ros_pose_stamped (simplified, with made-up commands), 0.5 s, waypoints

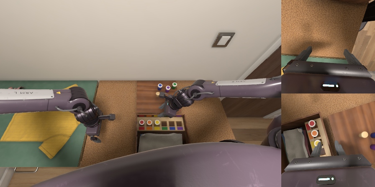R 408 -206 106, 18 39 -90, 91 -43 0, 44. L 371 139 137, 0 0 -100, -97 23 0, 110. Base. Camera 124 -17 799, 53 -12 -84, -23 -97 0
right_pose: {position: {x: 0.4078, y: -0.2059, z: 0.1059}, orientation: {x: -0.824, y: -0.523, z: -0.184, w: 0.118}}
right_gripper: {position: 0.0442}
left_pose: {position: {x: 0.3712, y: 0.1390, z: 0.1369}, orientation: {x: 0.620, y: -0.784, z: 0.000, w: 0.001}}
left_gripper: {position: 0.1100}
base: {forward: 0.0000, left: 0.0000, turn_left: 0.000}

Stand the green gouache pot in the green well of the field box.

right_pose: {position: {x: 0.4869, y: -0.2796, z: 0.1110}, orientation: {x: -0.945, y: -0.246, z: -0.209, w: 0.056}}
base: {forward: 0.0000, left: 0.0001, turn_left: 0.000}
